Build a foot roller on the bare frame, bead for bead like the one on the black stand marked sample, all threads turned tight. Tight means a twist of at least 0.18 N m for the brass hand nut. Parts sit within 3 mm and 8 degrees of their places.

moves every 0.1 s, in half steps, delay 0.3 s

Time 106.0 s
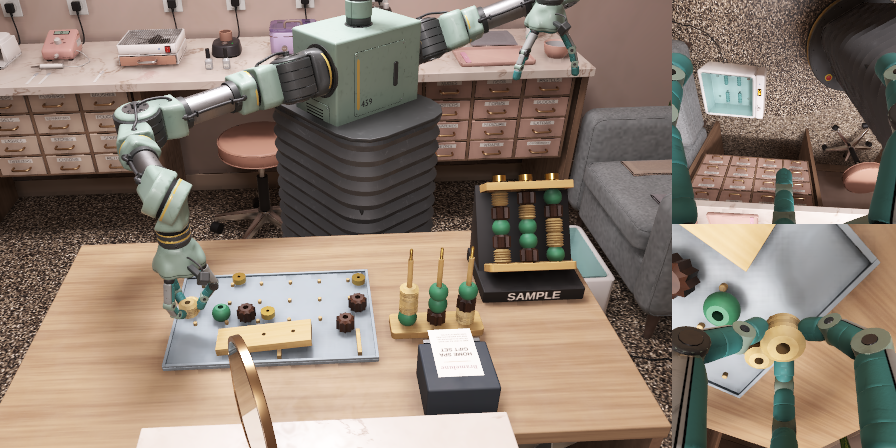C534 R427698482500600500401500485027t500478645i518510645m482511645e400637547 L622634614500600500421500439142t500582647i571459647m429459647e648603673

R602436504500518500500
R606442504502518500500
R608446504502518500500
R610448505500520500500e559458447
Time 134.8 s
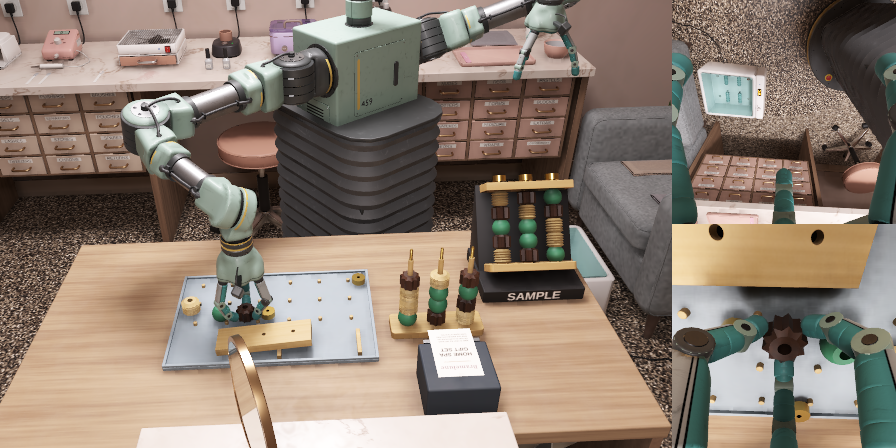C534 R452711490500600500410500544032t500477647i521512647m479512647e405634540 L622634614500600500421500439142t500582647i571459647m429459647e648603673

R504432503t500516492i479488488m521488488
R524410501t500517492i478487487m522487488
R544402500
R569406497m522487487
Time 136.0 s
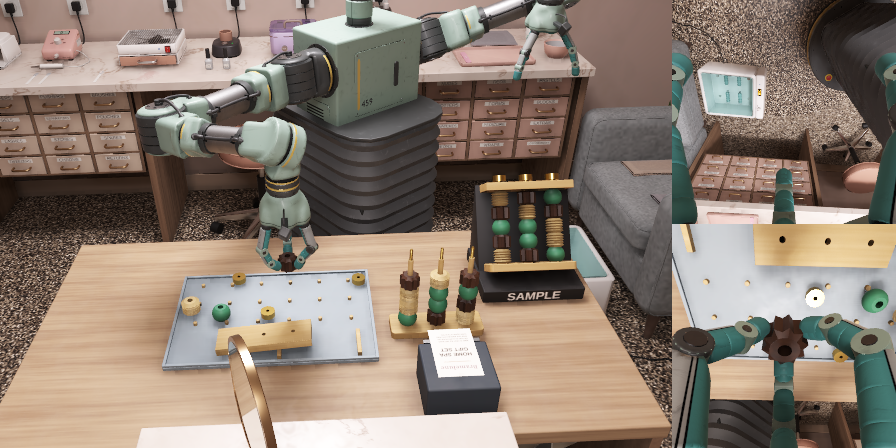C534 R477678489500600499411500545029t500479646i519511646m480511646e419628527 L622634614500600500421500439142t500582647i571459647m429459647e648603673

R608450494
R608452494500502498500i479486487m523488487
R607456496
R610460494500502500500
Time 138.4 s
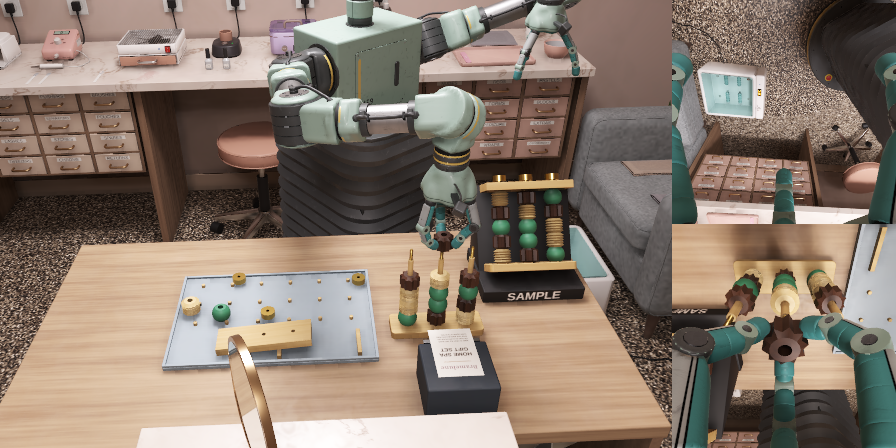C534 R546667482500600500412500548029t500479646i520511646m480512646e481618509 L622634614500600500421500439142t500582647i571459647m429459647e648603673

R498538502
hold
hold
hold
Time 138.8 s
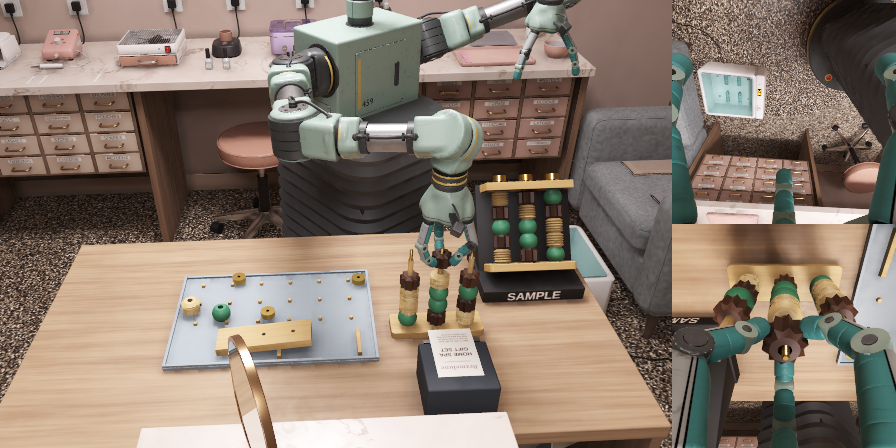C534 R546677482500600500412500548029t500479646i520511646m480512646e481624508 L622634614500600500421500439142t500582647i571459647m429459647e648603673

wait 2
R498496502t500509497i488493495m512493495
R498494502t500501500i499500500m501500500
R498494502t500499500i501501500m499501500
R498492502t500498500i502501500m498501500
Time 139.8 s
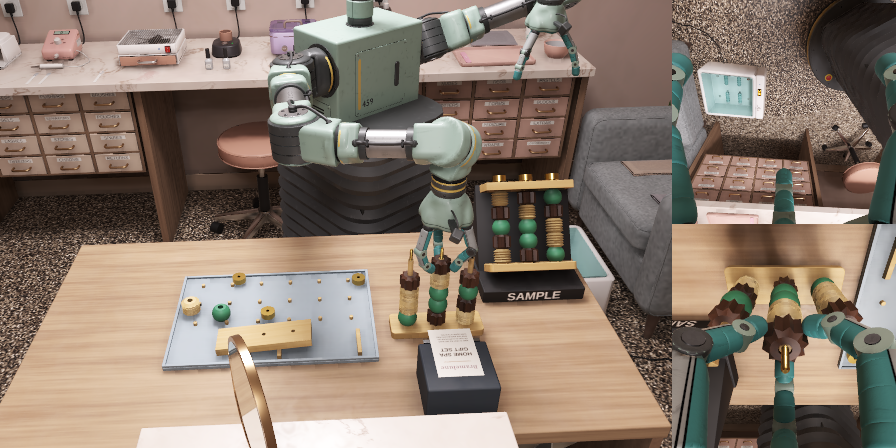C534 R546678482500600500412500548034t500476647i522513647m478513646e480625508 L622634614500600500421500439142t500582647i571459647m429459647e648603673

R481412504500498500500
R459416509500494500500
R424440512500492500500
R397466515500490500500e411494504
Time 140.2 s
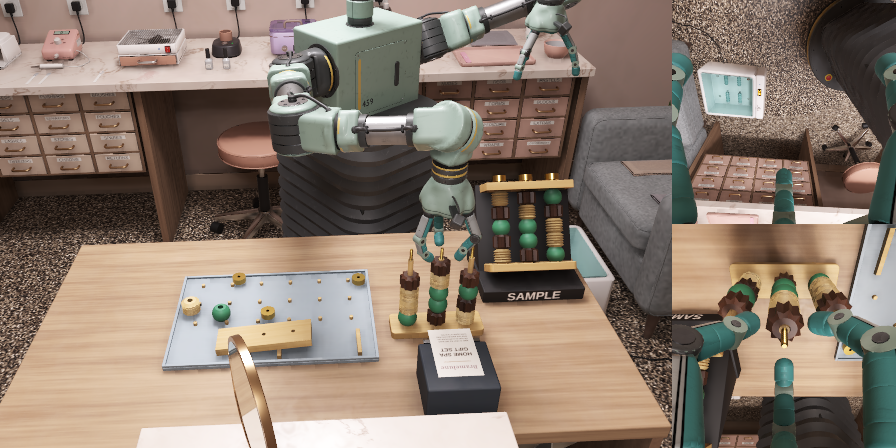C534 R546669482500600500412500548045t500470647i526515647m474515646e481620509 L622634614500600500421500439142t500582647i571459647m429459647e648603673

R379492516500488500500
R375506516500488500500
R377514516502486500500
R379518516502486500500
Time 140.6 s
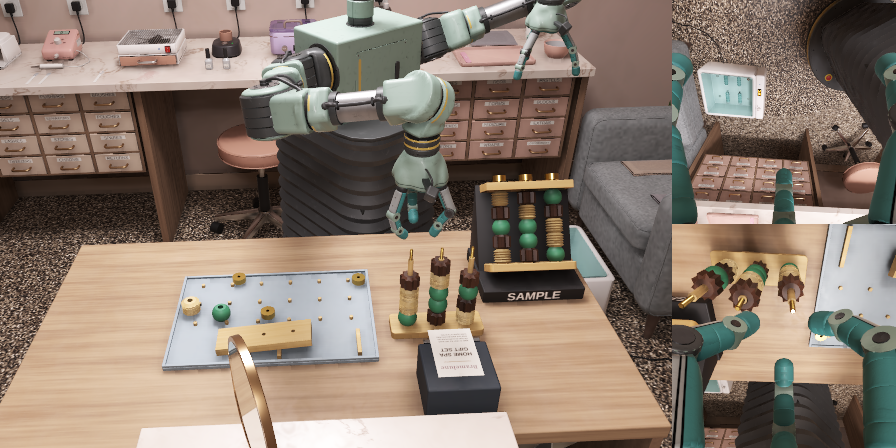C534 R531659484500600499410500543045t500469647i526515647m473515646e469614510 L622634614500600500421500439142t500582647i571459647m429459647e648603673

R381522518502484502500
R381526518500484502500
R381530516500484502500
R381532516500484500500
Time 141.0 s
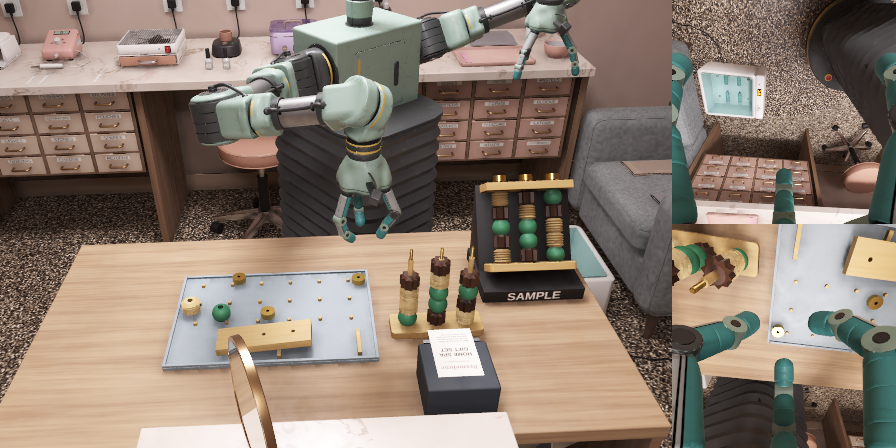C534 R507662486501600500406501535045t500469647i526515647m473515646e446617514 L622634614500600500421500439142t500582647i571459647m429459647e648603673

R383534517502484500500
R385536517502484500500
R385538517500484500500
R385540517500484502500
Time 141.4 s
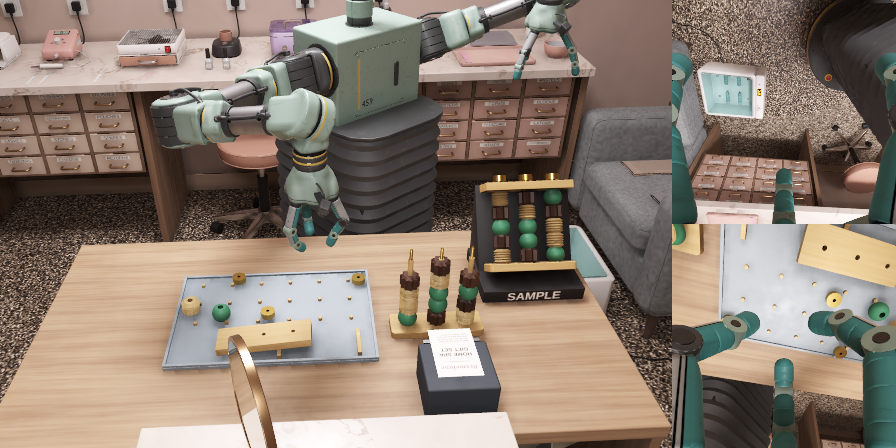C534 R485669489500600500403500524045t500469647i526515647m473515646e427622522 L622634614500600500421500439142t500582647i571459647m429459647e648603673

R387540517500484502500
R387542517500486502500
R389546518500486500500
R389548516500486500500
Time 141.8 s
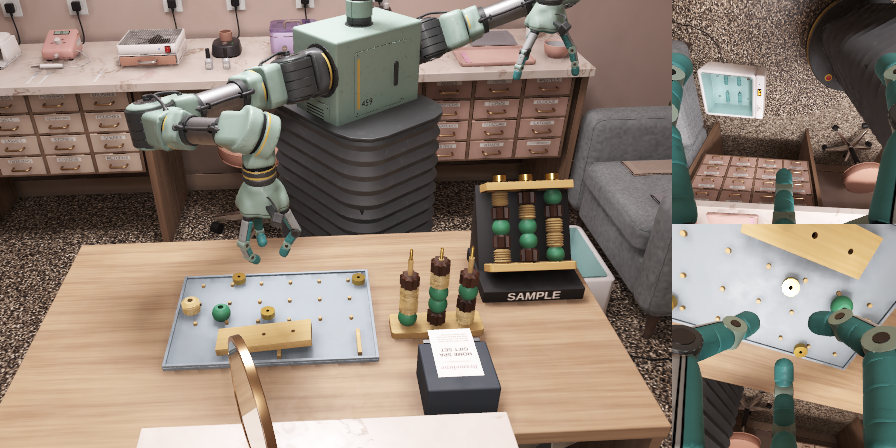C534 R463677492500600500401500514045t500469647i526515647m473515646e410629535 L622634614500600500421500439142t500582647i571459647m429459647e648603673

R391552516500488500500e459526565
R395554516500488502500e466526560
R407556514500490502500
R424552512498492500500
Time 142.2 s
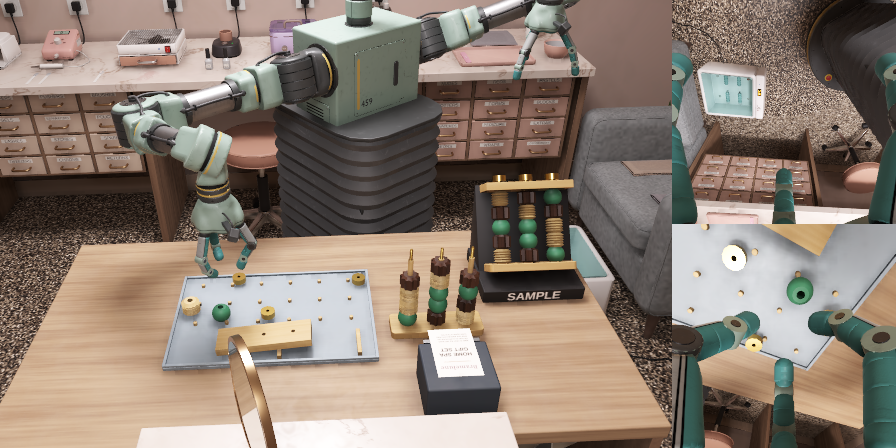C534 R441686494500600500400500504045t500469647i526515647m473515646e399634548 L622634614500600500421500439142t500582647i571459647m429459647e648603673

R453534508
R481514506
R498498502500500502500
R502496502
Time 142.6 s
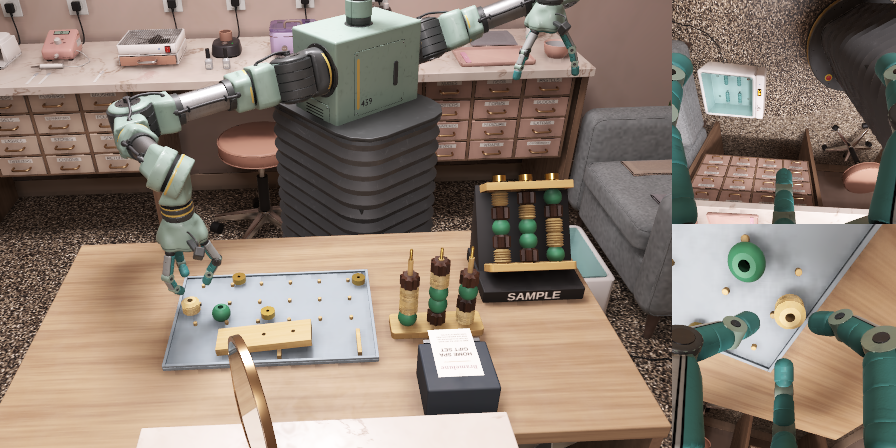C534 R424697497500600500400500498045t500469647i526515647m473515646e393639559 L622634614500600500421500439142t500582647i571459647m429459647e648603673

hold
R501506504
R501524504
R502538502
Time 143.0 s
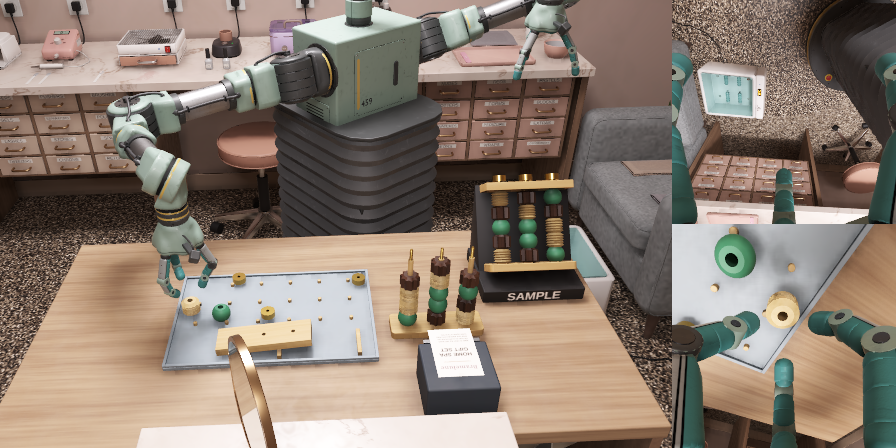C534 R423698497500600500400500498045t500469647i526515647m473515646e393639560 L622634614500600500421500439142t500582647i571459647m429459647e648603673

R502544502
R502542502
R500540502e502514498
R500528502
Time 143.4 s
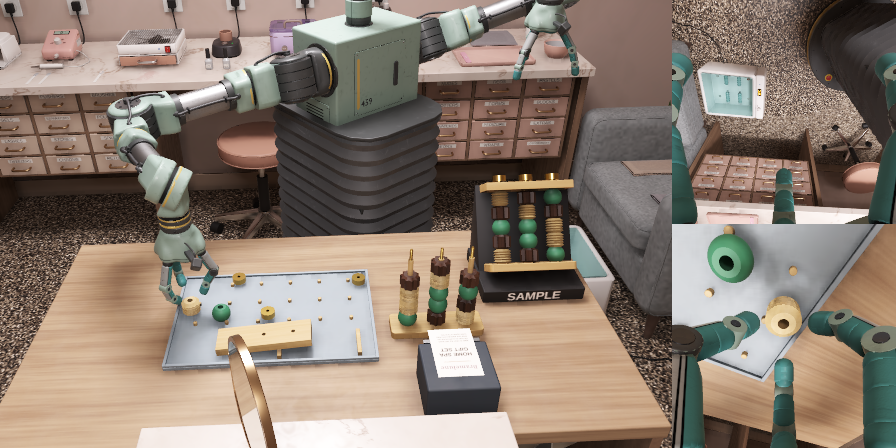C534 R423703497500600500400500498045t500469647i526515647m473515646e393639560 L622634614500600500421500439142t500582647i571459647m429459647e648603673

R500514502
hold
hold
hold
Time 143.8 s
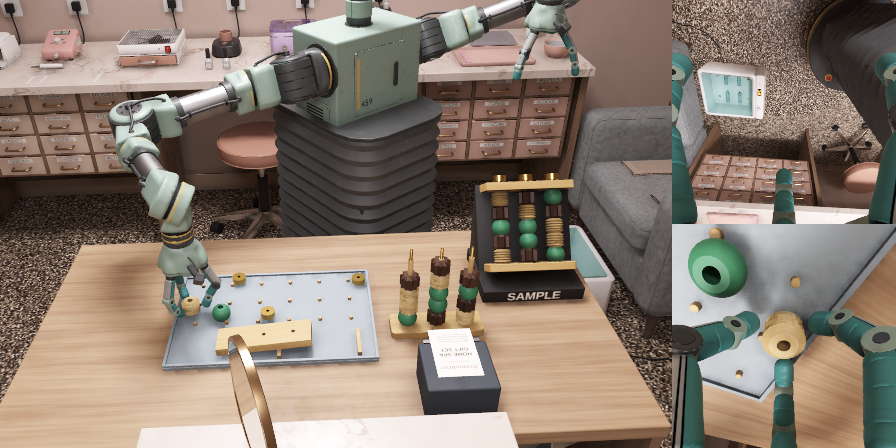C534 R423710497500600500400500498045t500469647i526515647m473515646e393641560 L622634614500600500421500439142t500582647i571459647m429459647e648603673

hold
R500498502t500504500i496498500m503498500
Rt500505500i496497500m508495500
Rt500505500i496497500m505497500
Rt500505500i496497500m504498500
Rt500505500i495498500m503498500
Rt500506498i492496497m508496497
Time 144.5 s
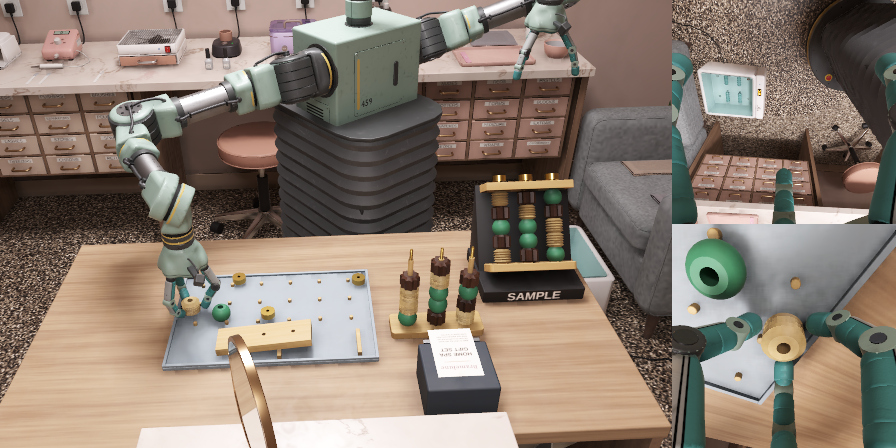C534 R423711497500600500400500498039t500473647i524514647m476514646e393642560 L622634614500600500421500439142t500582647i571459647m429459647e648603673

R499494504t500516492i479488488m521488488
R499484504t500523487i471482480m530483480
R500458502t500520489i474485483m526485483
R506428501t500519490i476485484m526486484
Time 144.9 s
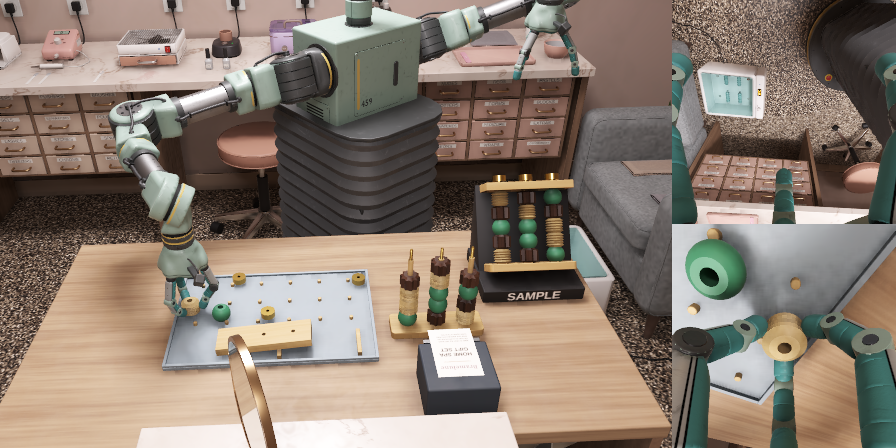C534 R423711497500600500400500498031t500477647i521512647m480512647e393642560 L622634614500600500421500439142t500582647i571459647m429459647e648603673

R526406499500502500500i475484484
R549400498500504500500t500521490i474483483m528485482
R573408496500506500500t500521489i473483482m529484481e522480455
R590418494500506500500e532484442
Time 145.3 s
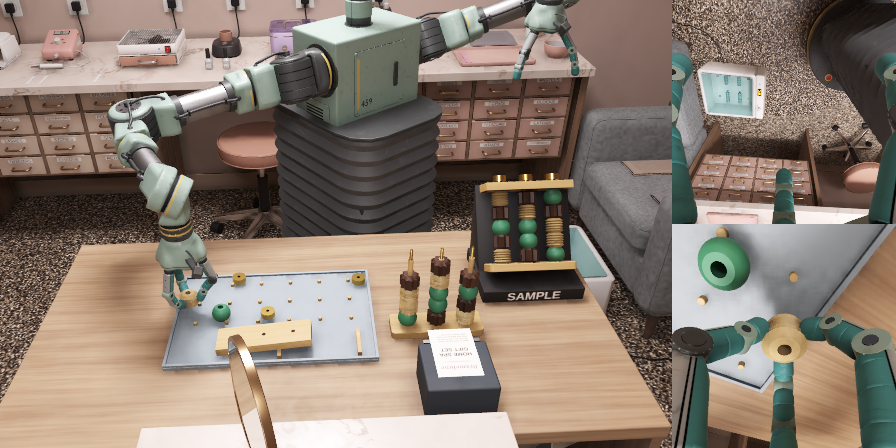C534 R423704497500600500400500498028t500478645i519512645m481511646e393640560 L622634614500600500421500439142t500582647i571459647m429459647e648603673

R602430493502506500500
R606436492502506500500
R610444492500508500500
R612448491500508500500
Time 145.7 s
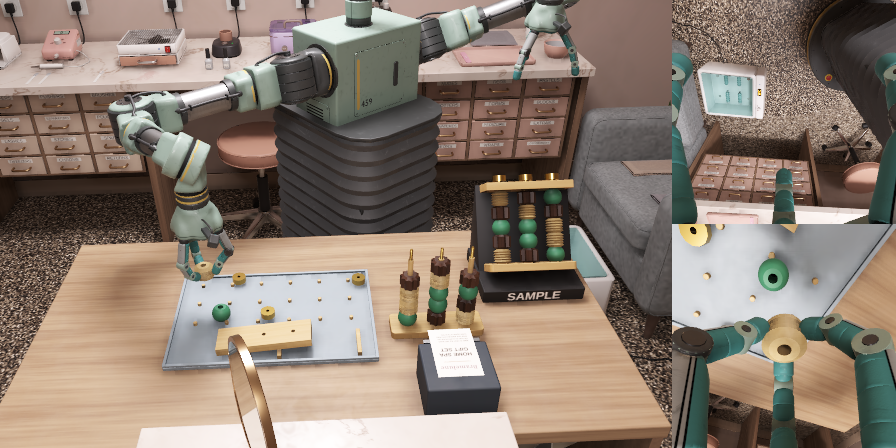C534 R436687496500600500400500501028t500478645i519512645m481511645e396636553 L622634614500600500421500439142t500582647i571459647m429459647e648604673

R614452493500508500500
R616456491500508500500
R616458493500508500500
R616460491500508498500
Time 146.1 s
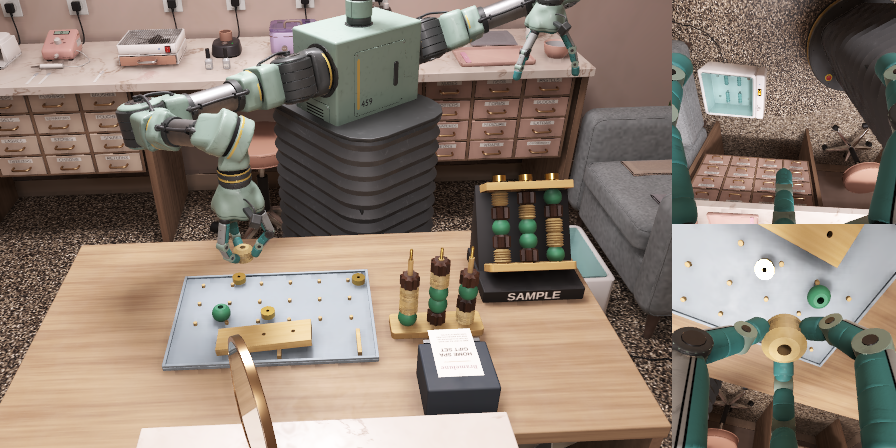C534 R456677494499600500400499506028t500478645i519512645m481511645e405631540 L622634614500600500421500439142t500582647i571459647m429459647e648603673

R616464491500510498500
R616466491500510498500e594466442
R618468491498508500500
R618468491498508500500
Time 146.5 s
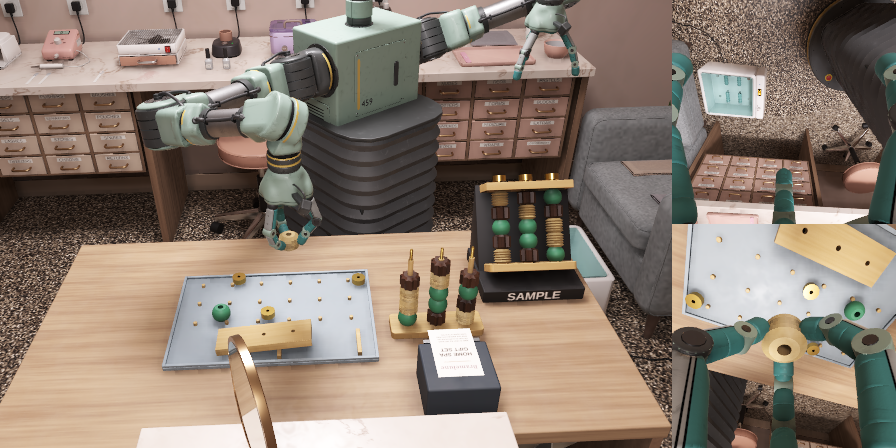C534 R479669492499600500401499511028t500478645i519512645m481511645e420625527 L622634614500600500421500439142t500582647i571459647m429459647e648603673

R618472491500508500500
R618474489500508498500
R620478490500508498500
R620480490498508500500
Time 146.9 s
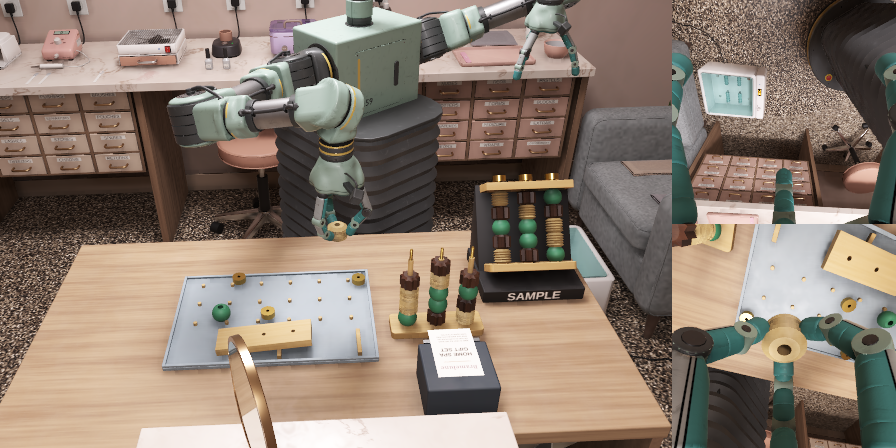C534 R501663489499600500401499517028t500478645i519512645m481511645e438619516 L622634614500600500421500439142t500582647i571459647m429459647e648603673

R620482492498508500500i474483482m529485481
R620484492498506500500
R620488492498506498500
R616492491498506498500
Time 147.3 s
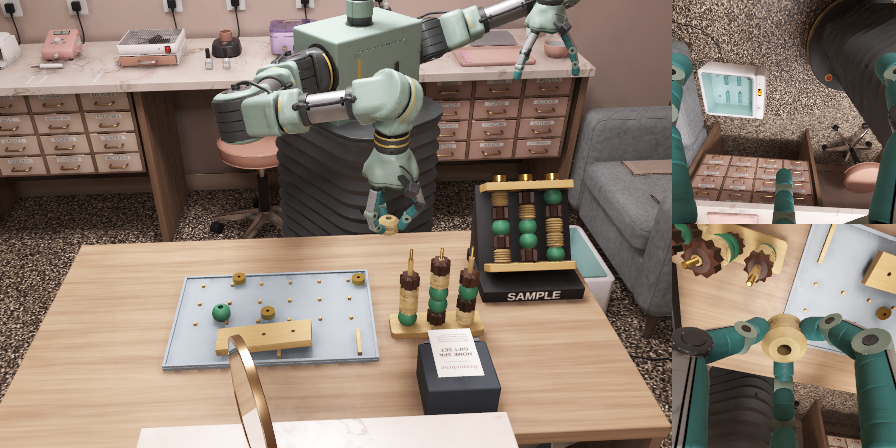C534 R524659487499600501403499523028t500478645i519512645m481511645e460615511 L622634614500600500421500439142t500582647i571459647m429459647e648603673

R604498492500506498500
R586500493500504500500
R551500497
hold
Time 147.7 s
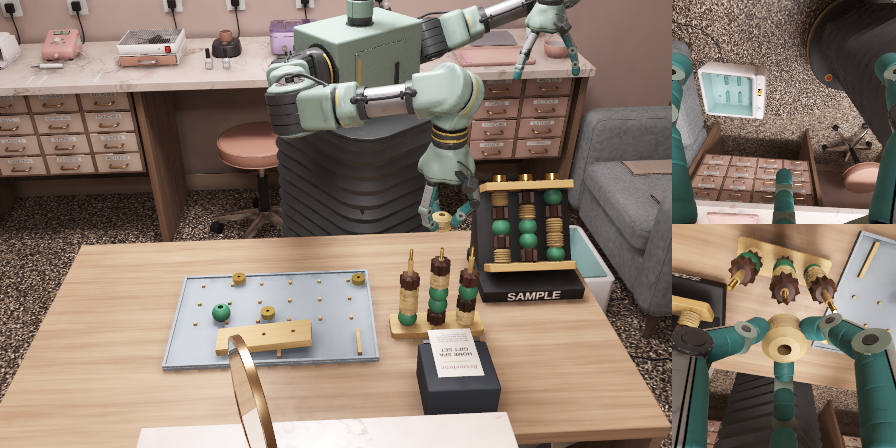C534 R548657485500600500404499527028t500478645i519511645m481511645e483612510 L622634614500600500421500439142t500582647i571459647m429459647e648603673

R500496500
R496496501498500498500
hold
hold
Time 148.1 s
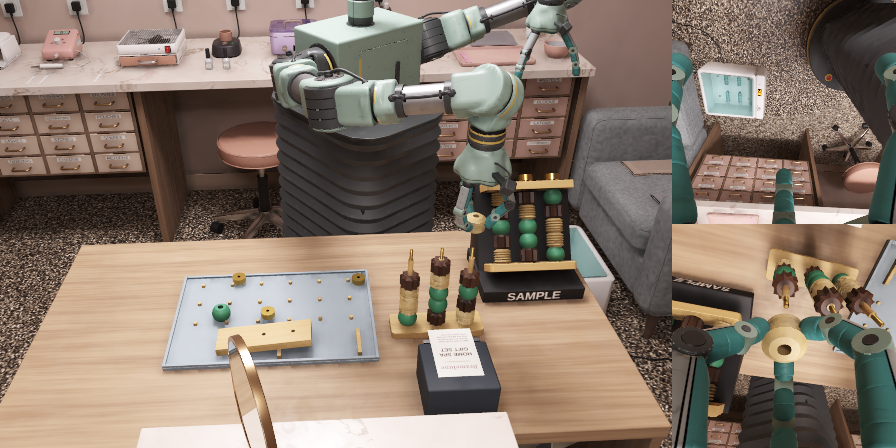C534 R560658484499600501404499529028t500478645i519511645m481511645e497611513 L623634614500600500421500439142t500582647i571459647m429459647e648603673

hold
hold
R496498501
R494498501
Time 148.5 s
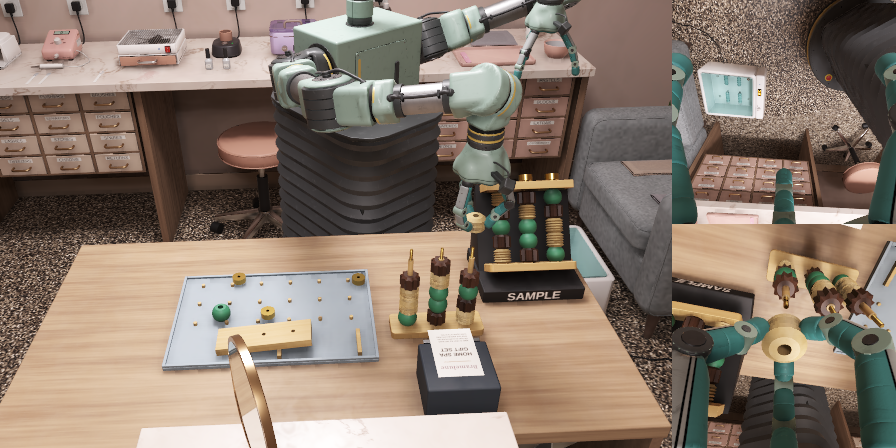C534 R560657484500600500404500529028t500478645i519511645m481511645e496611512 L622634614500600500421500439142t500582647i571459647m429459647e648603673

hold
hold
hold
R499522496
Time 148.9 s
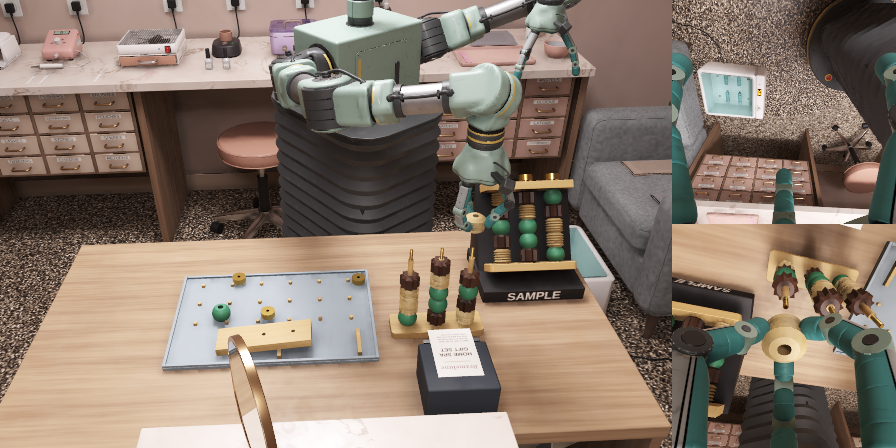C534 R560658484500600500404500529028t500478645i519511645m481511645e496612512 L622634614500600500421500439142t500582647i571459647m429459647e648603673

R499544490i474482482m530485480
R499556490
R499552496
R496548501
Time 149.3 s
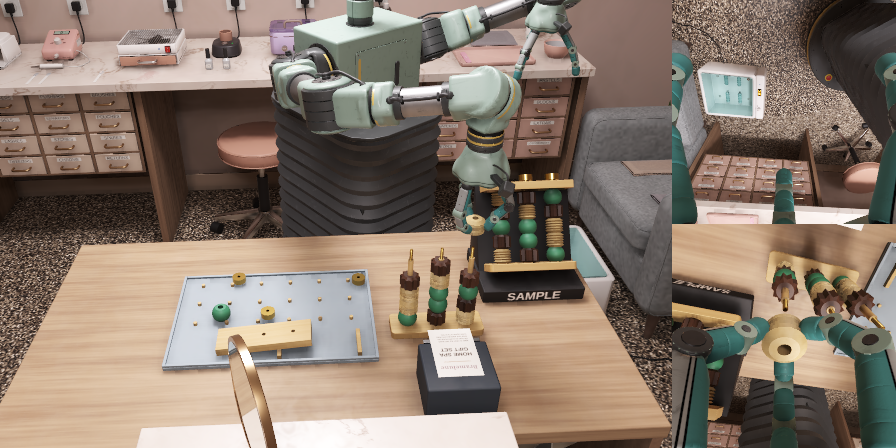C534 R560660484500600500404500529028t500478645i519511645m481511645e496612512 L622634614500600500421500439142t500582647i571459647m429459647e648603673

R496546503
R498550502
R498552502
R498538502
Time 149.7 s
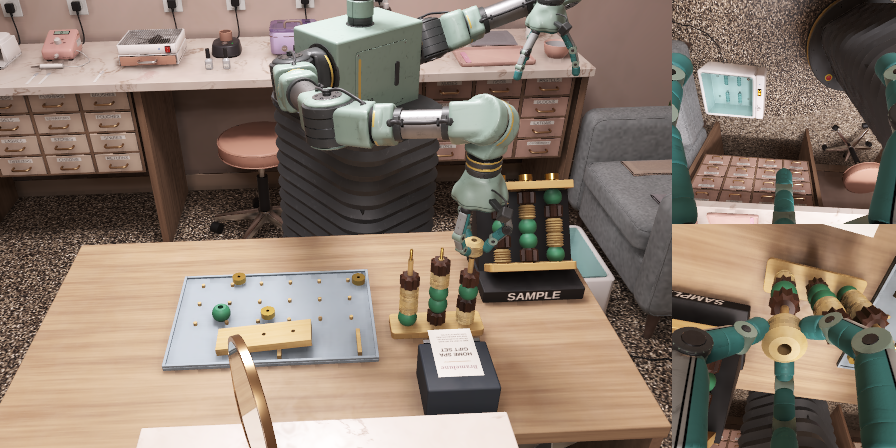C534 R560670482500600500404500529028t500478645i520511645m482511645e495619511 L622634614500600500421500439142t500582647i571459647m429459647e648603673

hold
Ri472483482
hold
hold
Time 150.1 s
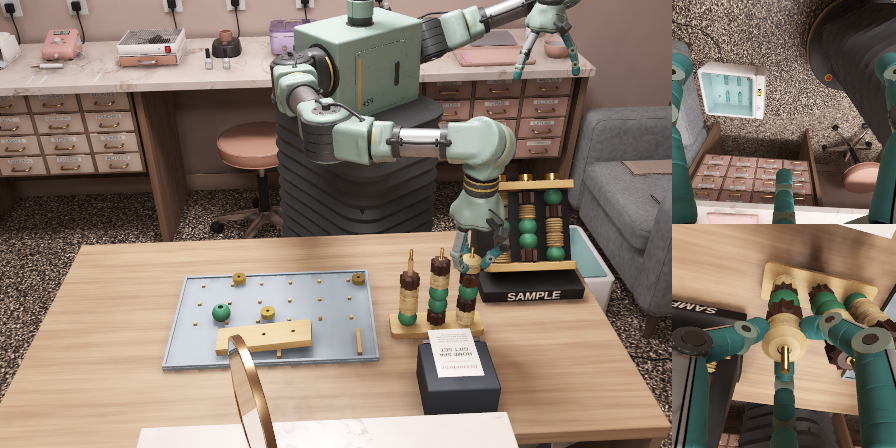C534 R560679483500600500404500529028t500478645i520511645m482511645e495625510 L622634614500600500421500439142t500582647i571459647m429459647e648603673

Rt500511495i485491493m516492492
R498496502t500499500i500499500m501500500
R498494502t500499500i501500500m499501500
R498492502t500498500i502501500m498501500
R498490502t500497500i502502500m497501500
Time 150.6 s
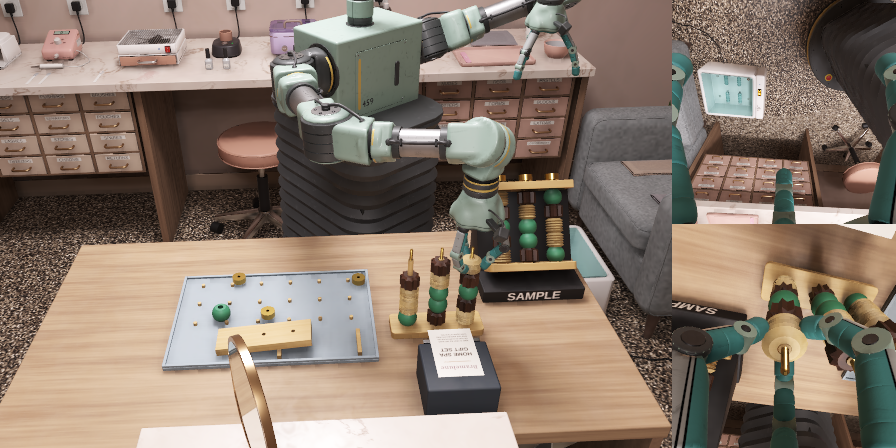C534 R560679483500600500404500529029t500478646i520511646m481511645e495625510 L622634614500600500421500439142t500582647i571459647m429459647e648603673

R498482502t500495500i504503500m495503500
R498456502t500495500
R494430501i503502500m496502500e513464506
R479412503t500498501m498501501
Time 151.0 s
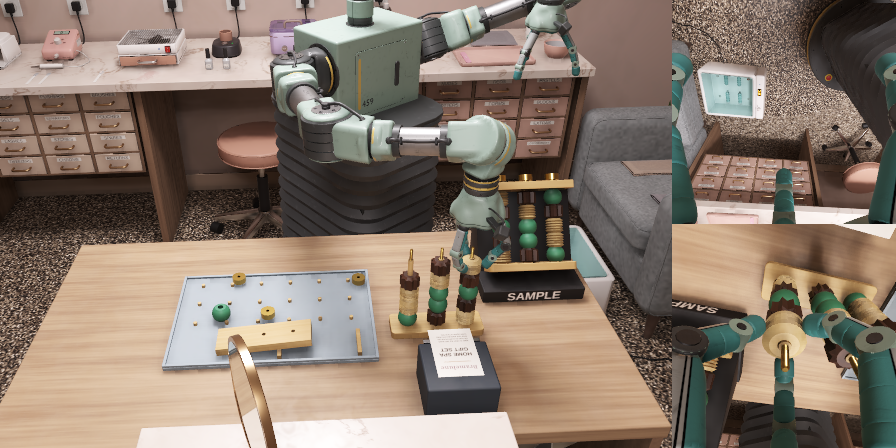C534 R560678482500600500404500529036t500474646i523513646m478513646e495625510 L622634614500600500421500439142t500582647i571459647m429459647e648603673

R459412507
R425432506
R396458508
R378484510
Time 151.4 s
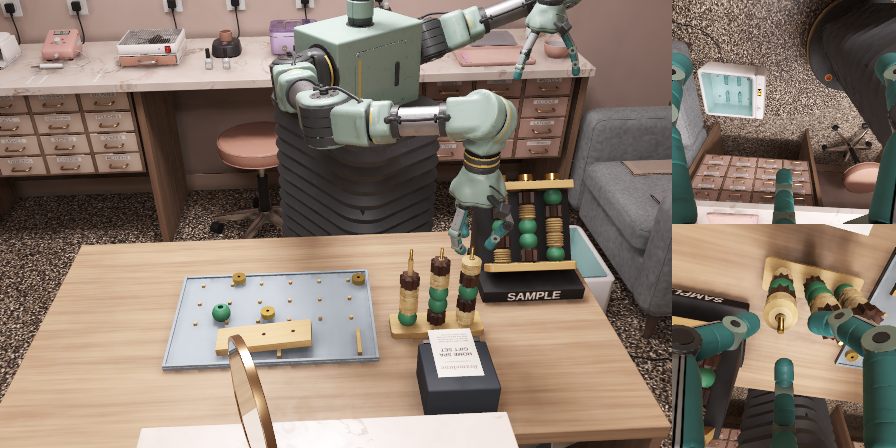C534 R558665483500600500404500529045t500469646i526515646m474515646e494618511 L622634614500600500421500439142t500582647i571459647m429459647e648603673

R373496511
R375508512
R378512510
R380518510
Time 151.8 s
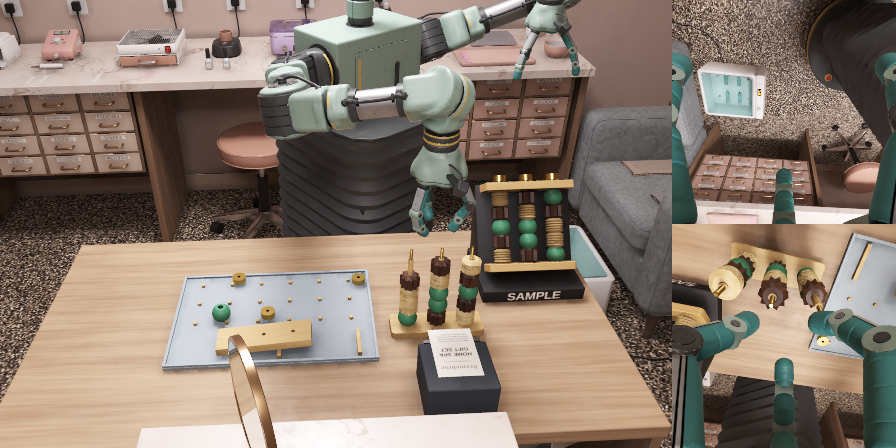C534 R539658484500600499404500529045t500469647i527515646m474515647e477613510 L622634614500600500421500439142t500582647i571459647m429459647e648603673

R380520510
R379524512
R379528512
R381532512
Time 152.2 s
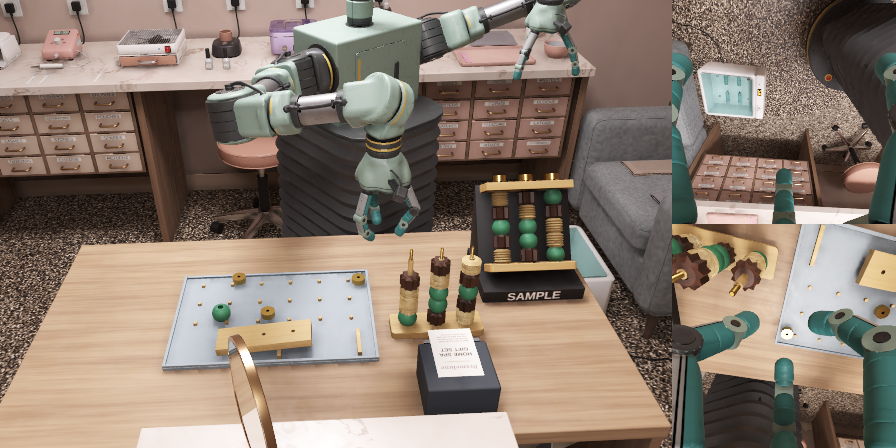C534 R516661485500600500404500529045t500469647i527515646m474515647e454616512 L622634614500600500421500439142t500582647i571459647m429459647e648603673

R384534511
R384536511
R384538511
R386542511
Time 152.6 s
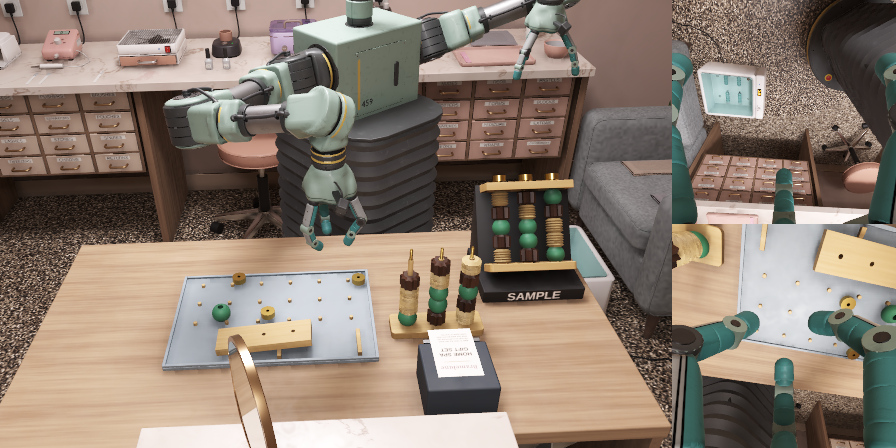C534 R493667487500600500404500529045t500469647i527515646m474515647e433621519 L622634614500600500421500439142t500582647i571459647m429459647e648603673

R388546511
R392550512
R394554510
R396562508
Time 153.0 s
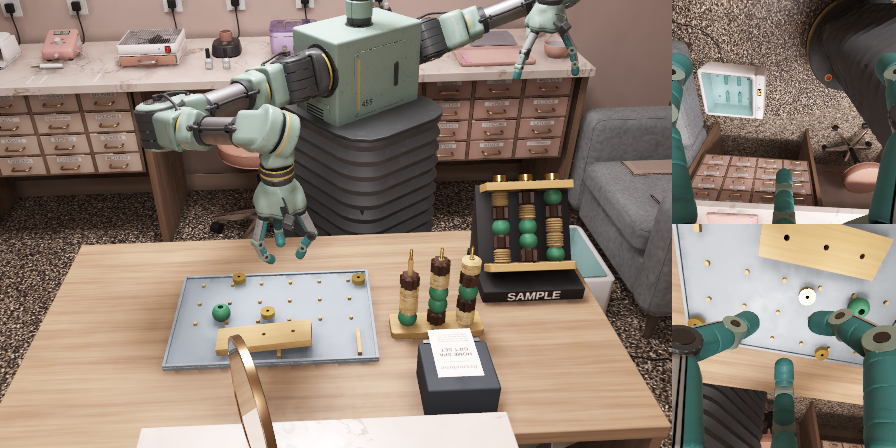C534 R471675489500600500404500529045t500469647i527515646m474515647e417627529 L622634614500600500421500439142t500582647i571459647m429459647e648603673

R402568509
R416570509
R434564509
R461540505
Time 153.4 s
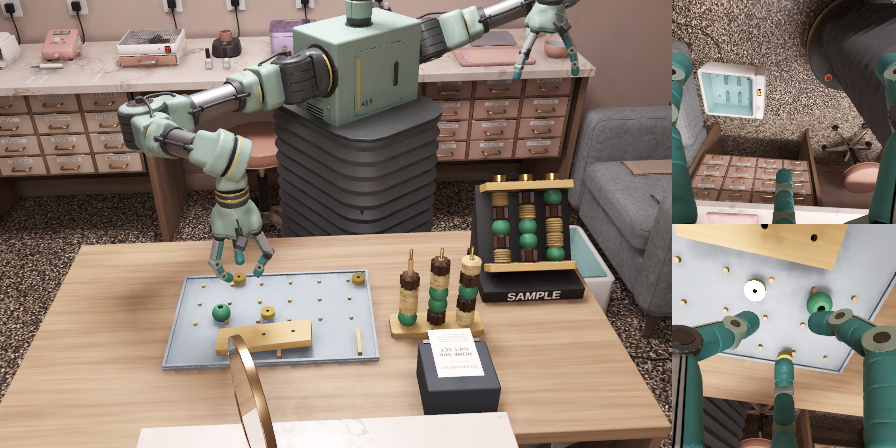C534 R450687490500600500404500529045t500469647i527515646m474515647e404632541 L622634614500600500421500439142t500582647i571459647m429459647e648603673

R485516504
hold
hold
hold
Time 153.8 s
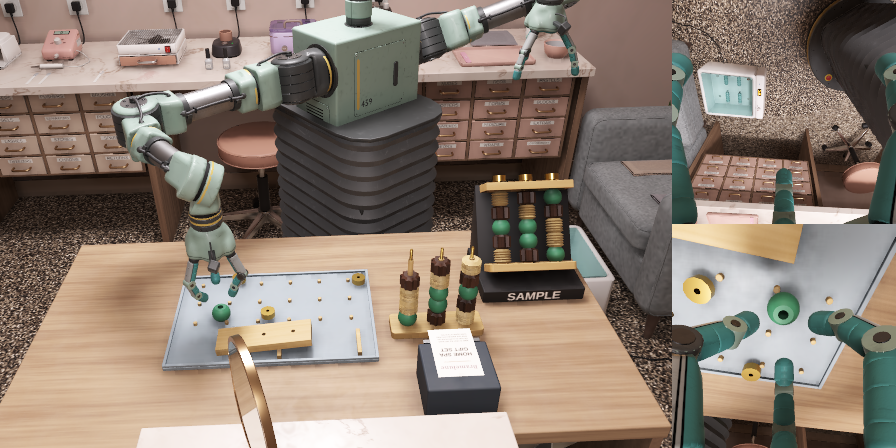C534 R439698491500600500404500529045t500469647i527515646m474515647e399634549 L622634614500600500421500439142t500582647i571459647m429459647e648603673

hold
hold
R504496503
hold
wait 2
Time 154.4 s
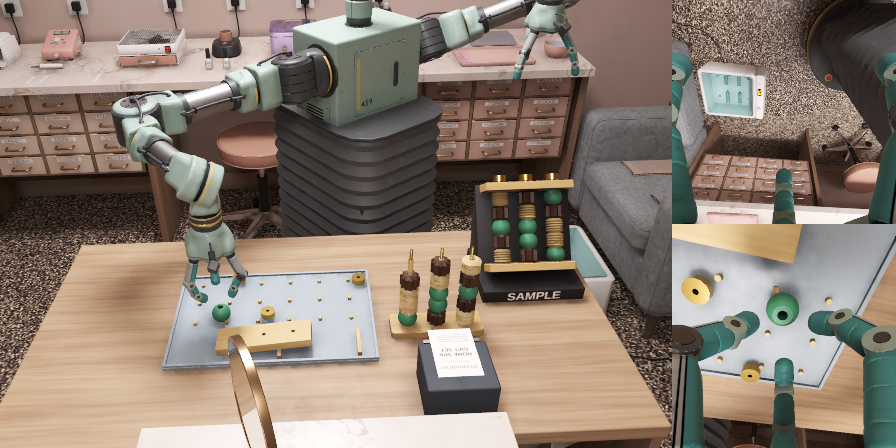C534 R439698491500600500404500529045t500469647i527515646m474515647e399634549 L622634614500600500421500439142t500582647i571459647m429459647e648603673

R500514502
R500532502
R499544504
R499546504
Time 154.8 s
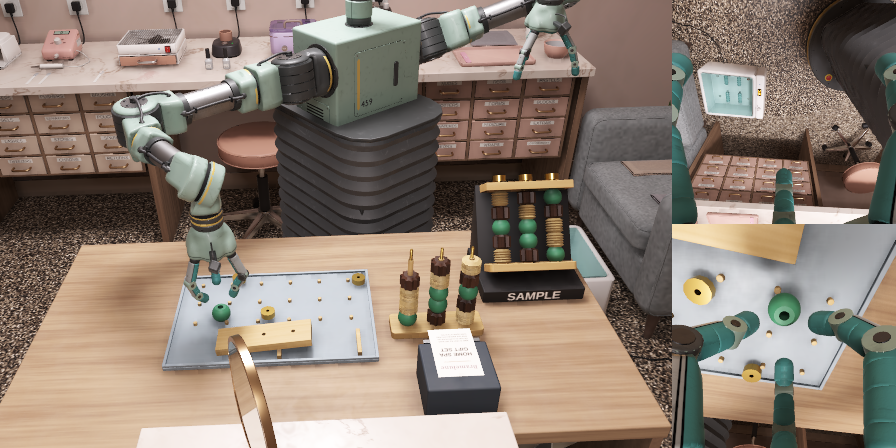C534 R440698491500600500404500529045t500469647i527515646m474515647e399634549 L622634614500600500421500439142t500582647i571459647m429459647e648603673

R500542502
R500536502
R500522502
hold
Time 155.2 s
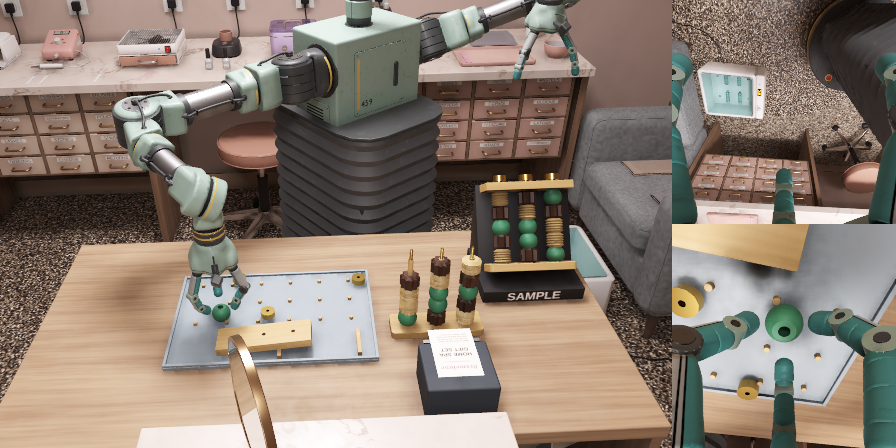C534 R439707491500600500404500529045t500469647i527515646m474515647e399634548 L622634614500600500421500439142t500582647i571459647m429459647e648603673

hold
hold
Rt500505500i497498500m504498500
R500498502t500511500i491495500m509495500
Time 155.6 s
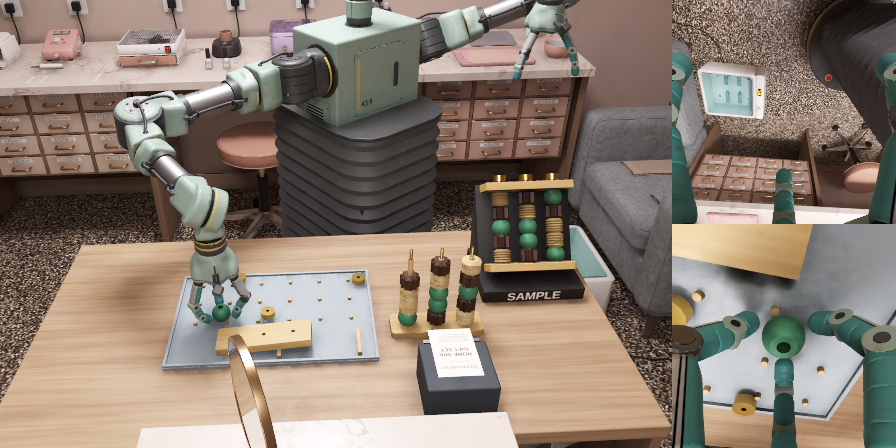C534 R439711491500600500404500529045t500469647i527515646m474515647e400635547 L622634614500600500421500439142t500582647i571459647m429459647e648603673

Rt500508497i490495497m510494496
R500496502t500503500i498499500m502498500
Rt500507498i492496497m508495497
R502498502t500519492i479488489m521488489
R501498504t500528485i467481478m533481477
